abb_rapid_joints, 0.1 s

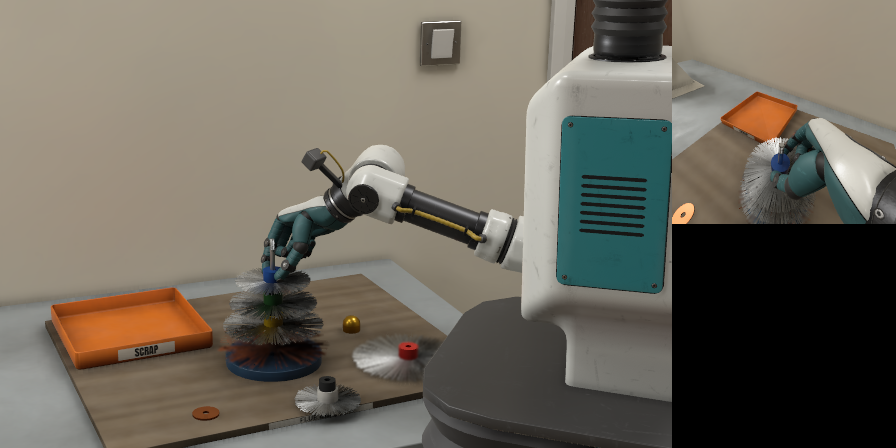R joints 9 40 104 34 -61 57, 535 -398 923, 31 43 -85, 81 -58 0, 13, tips 16 26 124, 15 66 125, 6 44 71, -10 40 63, -21 39 58. Torso joints 358. Base. Camera -97 1001 1468, 34 -89 -29, -93 -36 0
MoveAbsJ [9.0,40.4,103.9,34.2,-60.8,56.7], vmax, fine, tool0;
g_MoveTo 13.2;
Set_thumb [15.6,26.5,124.0];
Set_index [15.2,65.6,125.1];
Set_middle [6.3,43.8,71.4];
Set_ring [-10.2,40.0,63.3];
Set_little [-21.0,38.9,57.6];
Set_torso [358.4];
Set_base [0.0,0.0,0.0];

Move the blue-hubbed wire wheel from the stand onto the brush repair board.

MoveAbsJ [9.1,40.7,104.2,34.3,-61.2,56.9], vmax, fine, tool0;
g_MoveTo 0.0;
Set_thumb [15.7,31.2,123.2];
Set_index [15.4,61.1,124.1];
Set_middle [6.3,43.9,68.3];
Set_ring [-10.2,40.0,61.4];
Set_little [-20.4,39.8,56.0];
